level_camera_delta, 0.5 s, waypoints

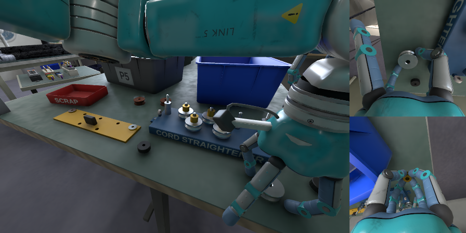R 328 110 327, -1 100 0, 6 0 -100, 10, tips 0 -12 122, 11 0 122, 0 12 122, -13 0 122. L 148 198 112, 1 100 -1, -49 2 87, 45, tips 0 29 123, 92 0 112, 0 -29 123, -96 0 108. Base. Head 22 32. Camera 211, 0 54 84, 100 0 0

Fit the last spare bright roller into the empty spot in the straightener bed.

R500500500500500500490t500520486i472499479m500471479r526499482 L500500500500500500488t500495499i503500497m500507499r500500500 B500500500
